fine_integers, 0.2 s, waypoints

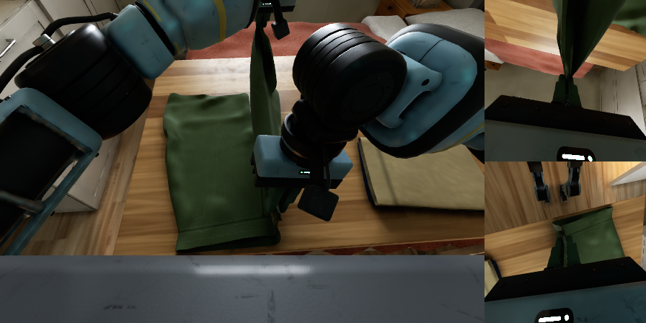R 312 -56 151, -20 16 -97, -6 98 17, 8. L 731 -45 231, 63 0 -77, -4 100 -3, 3. Base. Head 0 58. Camera 192 0 470, 53 0 -85, 0 -100 0
31231,-5581,15145,1086,-29323,-2474,777,73097,-4532,23107,-571,24544,-220,270,0,0,0,-11,10111

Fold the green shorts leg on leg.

31327,-6183,15145,933,-29355,-2482,521,73193,-5723,23204,-418,24520,-282,172,-153,291,96,-13,10096
